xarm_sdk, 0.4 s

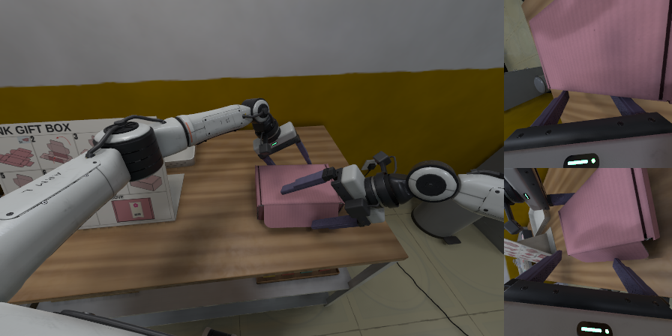R 443 -56 836, 12 69 -71, -18 -69 -70, 127. L 630 -33 789, 12 -52 -85, -19 82 -53, 96. Base. Head 12 46. Camera 147 16 1265, 68 14 -72, 20 -98 0
right.set_servo_cartesian([442.5, -56.1, 835.7, -135.5, 2.6, -12.2])
right.set_gripper_position(842)
left.set_servo_cartesian([629.8, -33.2, 789.1, -147.8, 0.3, -167.0])
left.set_gripper_position(637)
base.move(0.0, 0.0, 0.0)
head.move(11.5, 45.8)

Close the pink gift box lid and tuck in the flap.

right.set_servo_cartesian([439.8, -57.5, 812.5, -134.9, 2.3, -12.2])
right.set_gripper_position(849)
left.set_servo_cartesian([629.3, -34.7, 787.6, -147.7, -0.1, -166.8])
base.move(0.1, 0.0, 0.0)
